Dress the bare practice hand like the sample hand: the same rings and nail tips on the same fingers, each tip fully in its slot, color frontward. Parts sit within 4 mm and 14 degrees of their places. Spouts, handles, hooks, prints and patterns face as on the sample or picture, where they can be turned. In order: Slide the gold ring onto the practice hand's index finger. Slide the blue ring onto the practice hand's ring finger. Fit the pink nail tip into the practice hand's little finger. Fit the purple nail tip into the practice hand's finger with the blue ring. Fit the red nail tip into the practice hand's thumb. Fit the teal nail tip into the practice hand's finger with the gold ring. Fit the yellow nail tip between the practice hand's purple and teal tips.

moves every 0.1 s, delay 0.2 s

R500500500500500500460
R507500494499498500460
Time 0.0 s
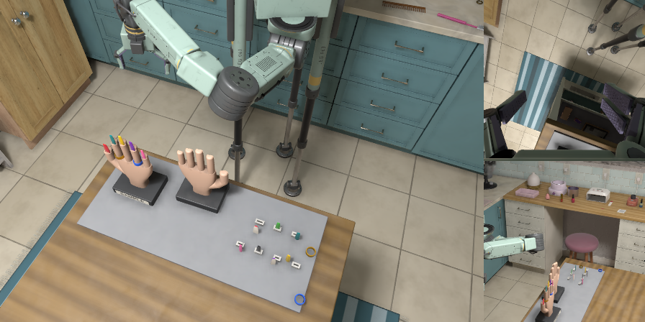C555 R436699469494600506600506499120e502659403

R518499484498496501460
R530498475497492503460
R538499468496489506460
R540499465495488508460
R540498464494487508460
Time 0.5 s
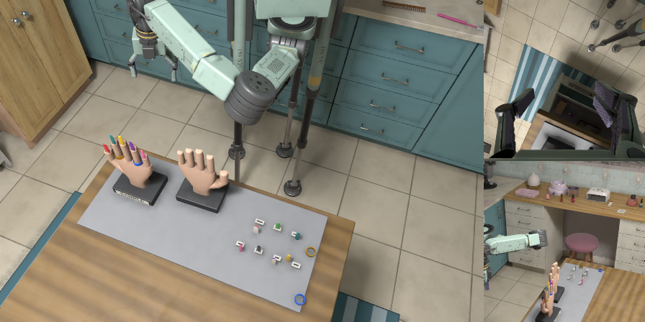C555 R443698463492600503599508506100e511658399

R540498465493487508460
R541498464493487509463e564511495
R542498464493487508500
R542498464494486507500
R541498464494486505500e570501516
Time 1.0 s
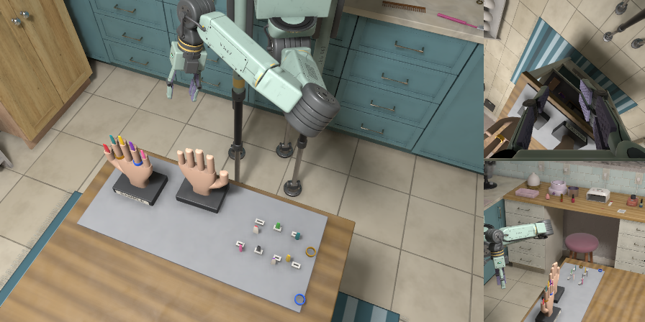C555 R468697441474596486591529529050e546661393

R541498463495487503500e568501522
R542498463496487500500e560504524
R541499464497487499500e555500530
R540499464497486497500e548499529
R540499462499486496500e543494533
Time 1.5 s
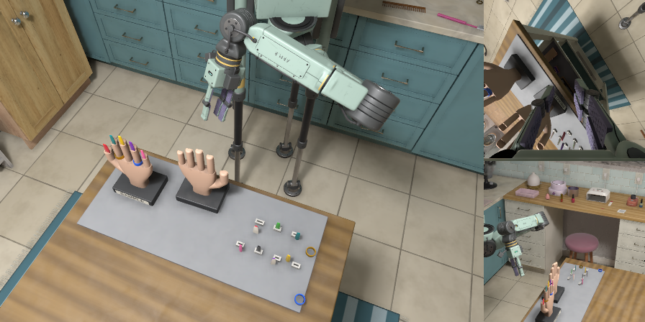C555 R490696421473592471579538548036e582666401

R538500459500486496500e537494532
R536500459501486496500e527498525
R533501458502487497500e519500520
R531503455502487497500e516489522
R528504454502487498500e511490516
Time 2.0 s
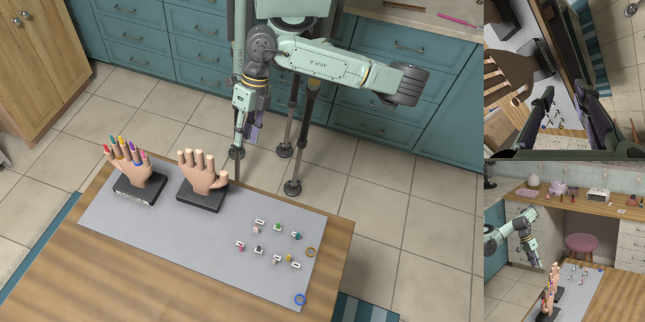C555 R511696399487593466566534567036e604665417

R525503453502487500500
R522504453501487501500
R519505455500489501500
R515505460499490501500
R511504464499491502500
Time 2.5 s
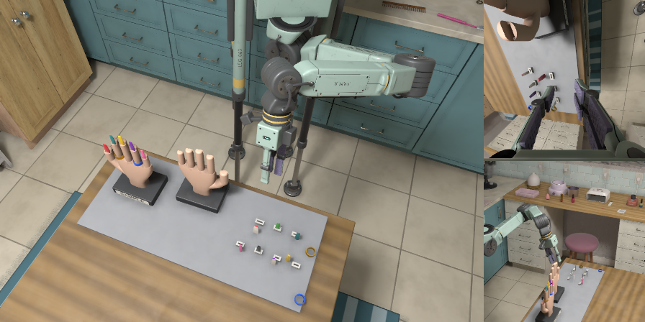C555 R525698374496595468549530582036e610663424

R508503469498493502500
R507503474498495502500
R506503479498496501500
R505502484
R502501490499499500500
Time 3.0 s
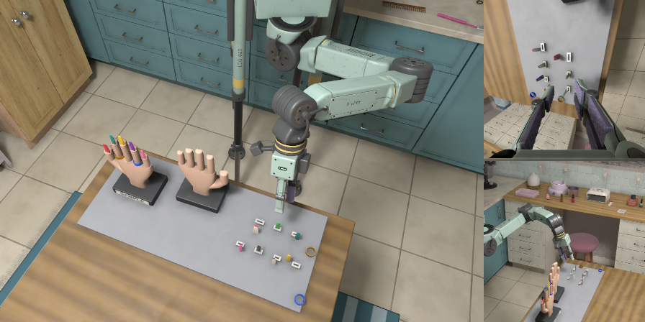C555 R531700357497594466536533587036e609665421

hold
hold
R502500499
R509504491505500500500
R518508482510500500500
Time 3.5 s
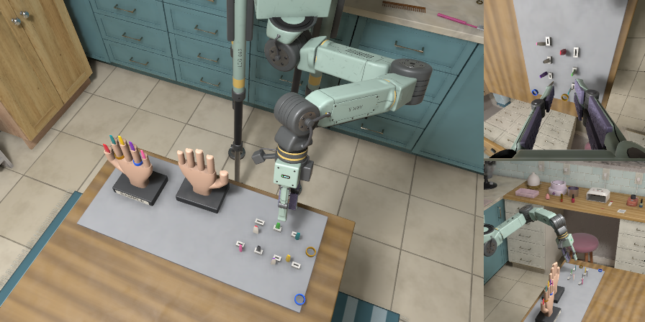C555 R532701353497594465535533588036e608666420

R523513477512500500500
R523516477513500499500
R521518479512500499500
R518518482511499499500
R515515486509499499500
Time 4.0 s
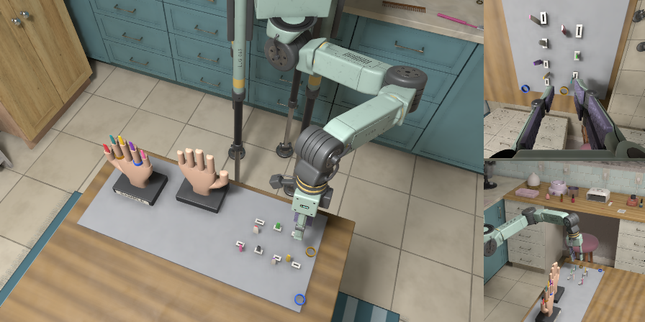C555 R542707343498599485535515592036e605668416

R511513489507500499500
R508511492505500499500
R506508494503500499500
hold
R501501499
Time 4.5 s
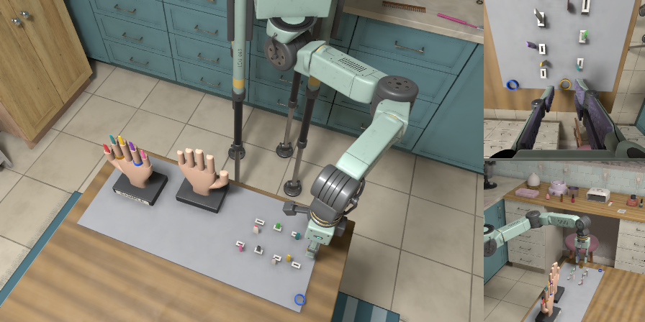C555 R549715336499600499535501594036e599671410

hold
hold
R500508501
R499516502
R499518502
R499516501
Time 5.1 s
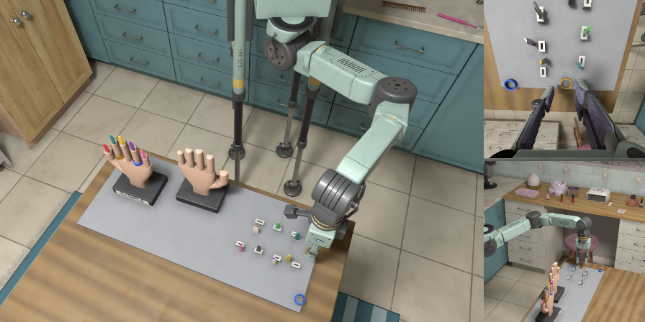C555 R550717336500600500535500594036e599672410

R500512501
R500508500
R500504500
R500501500
hold
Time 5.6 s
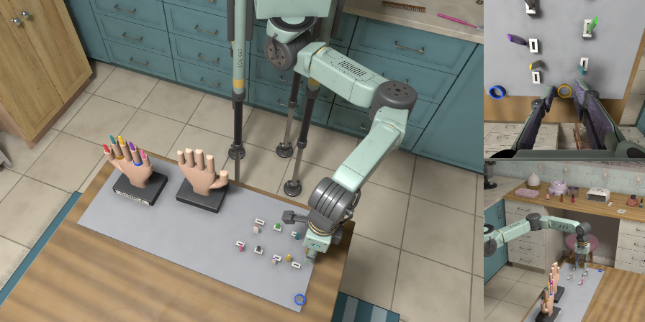C555 R549724337500600500535500594036e600676410

hold
R500500500500500500478
hold
hold
hold
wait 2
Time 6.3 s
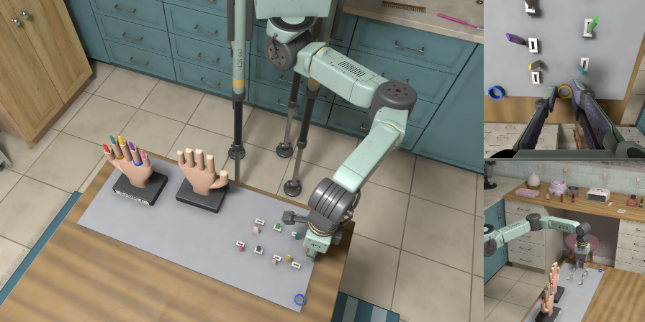C555 R549725336500600500535500594023e600676410

hold
hold
R500492500
R499478501499500500500
R496463502495500500500
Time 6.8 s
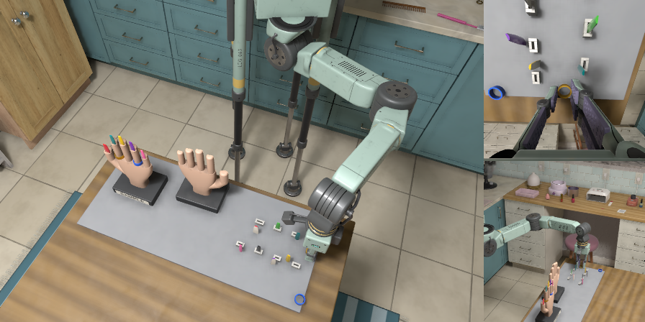C555 R549724336500600500535500594023e600676410

R493452504490500499500e505480509
R490447506485500499500
R487448507482500500500
R483451509481500501500
R477455513483501502500
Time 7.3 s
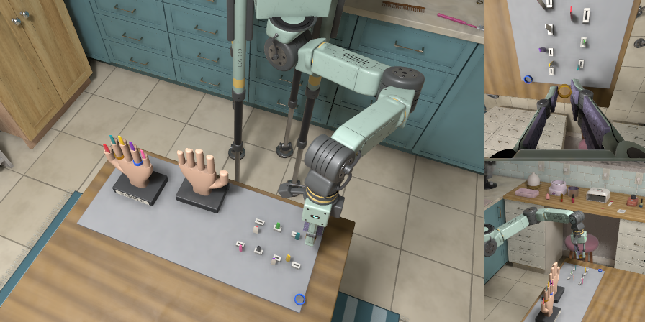C555 R546704338501599485535514593023e602667414

R469459518486501503500
R464467522492500503500
R460476524498501504500
R457481527504501504500
R455487529510501503500
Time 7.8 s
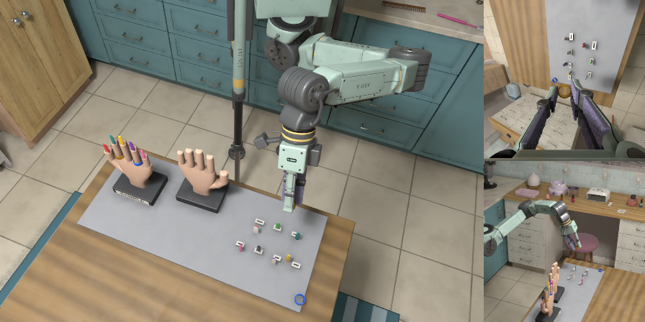C555 R532680347497591458534540585023e604656420

R456492529515501501500
R457494529518501499500
R461496527518500498500
R464496525516500497500
R469497521513500497500
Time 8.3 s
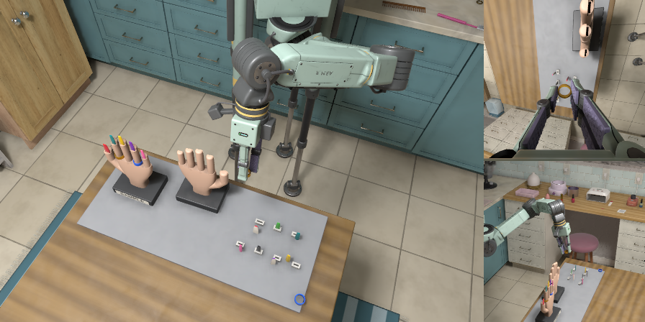C555 R507673364494598480534521592023e589647412

R474498517509500497500
R478498515506500498500
R483498512504500499500
R487498509
R492499505
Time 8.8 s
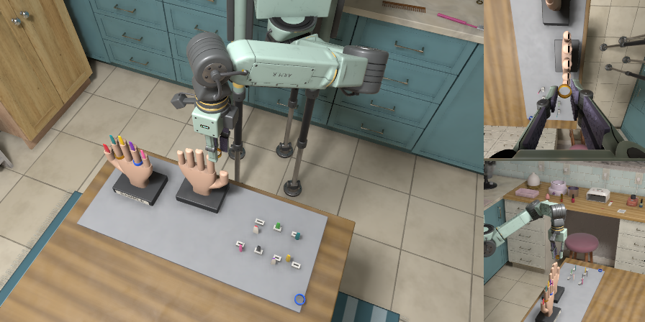C555 R493672374500600498535502594023e571643406

R496500502
hold
hold
R500505500
R499509500
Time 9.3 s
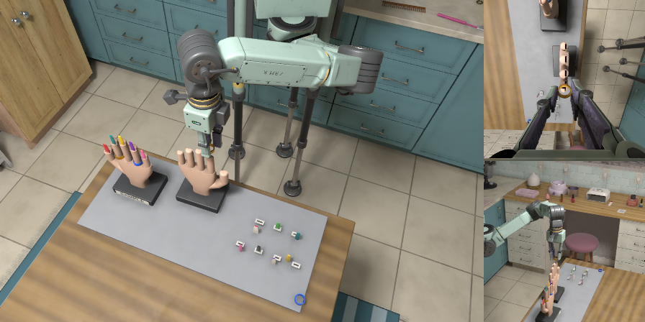C555 R489671376500600500535500594023e568642405

R499510499
R499509499
R500507500
R500507500
R500509500
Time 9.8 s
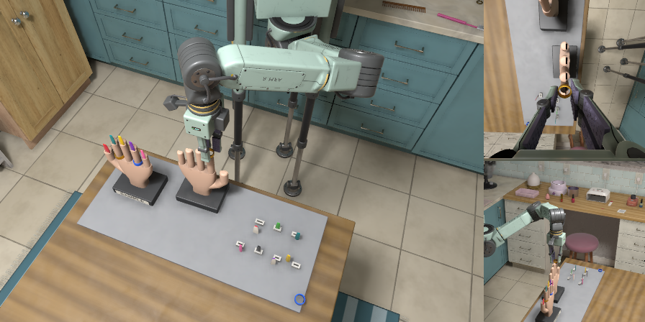C555 R488676376500600500535500594023e569644404

R500512500
R500518500
R501525499
R501528499
R501527500
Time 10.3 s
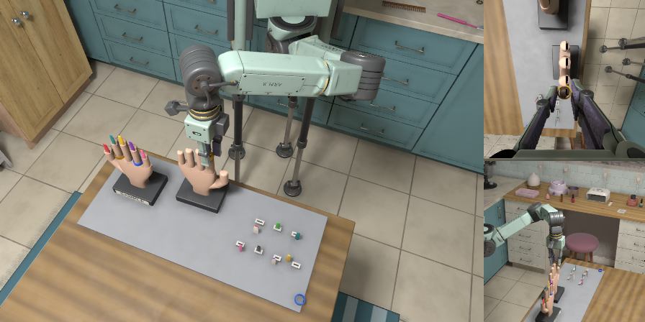C555 R488681376499600499535501594024e570646403

R501524500
R501521500
R501517500
R501512500
R501510501
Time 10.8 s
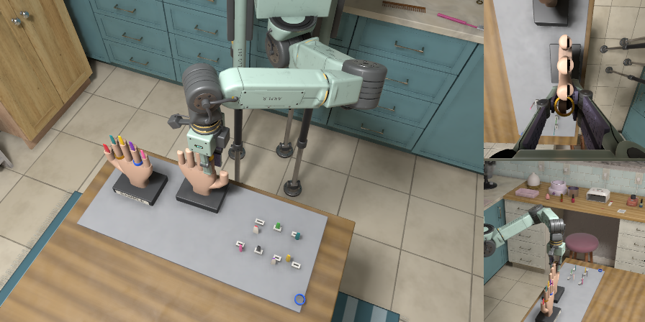C555 R488690376499600500535500594021e572650402

R501510501501500499490
hold
hold
hold
hold
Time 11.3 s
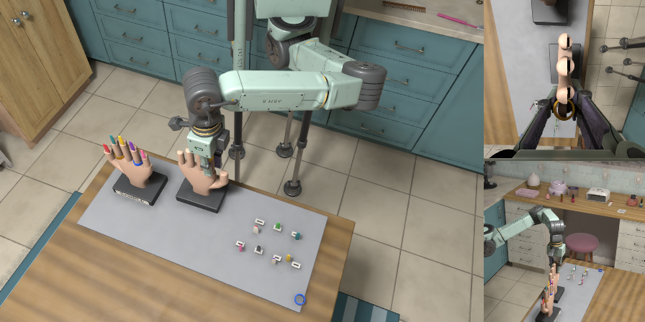C555 R488691376500600500535500594020e572651402

R500503500500500500516
R500500500
hold
hold
R500499501
hold
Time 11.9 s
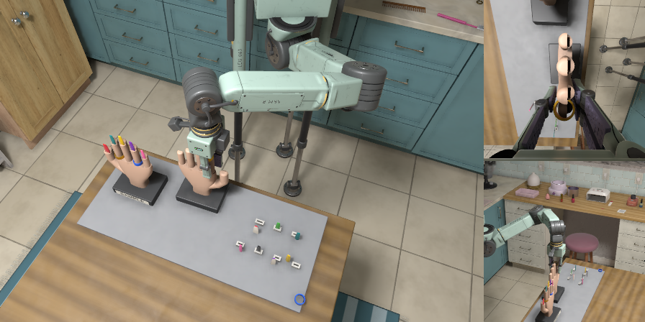C555 R488691376500600500535500594027e572651402

hold
hold
R500495500499500496500
R499489500497500492500
R497483500496500489500
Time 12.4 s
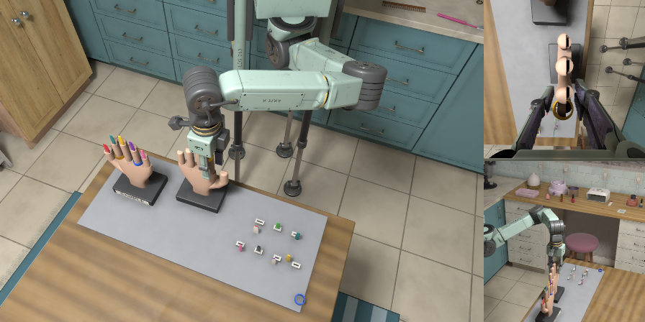C555 R488691376500600500535500594036e572651402

R497481500496500488500
R498481501495500488500
R498483501495500489500
R498487500497499492500
R499492500498499495500
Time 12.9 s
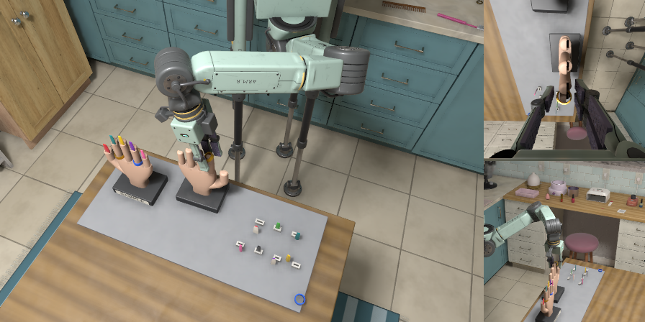C555 R487681376521598492535500594036e561641403

R500497500499500497500
R500499500
hold
hold
hold
R500501499
